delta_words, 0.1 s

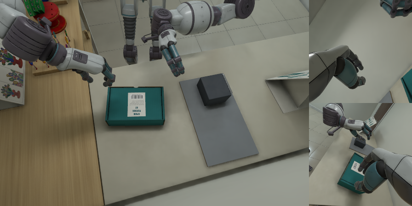R -185 591 351, 0 100 1, 100 0 -1, 37, tips 21 29 153, 30 87 155, 6 87 154. L 110 595 397, 42 44 -80, 13 84 53, 25, tips 21 -36 153, 30 -81 155, 6 -81 154. Base. Camera 1633, 4 92 40, 100 -4 0

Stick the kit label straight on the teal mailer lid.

done
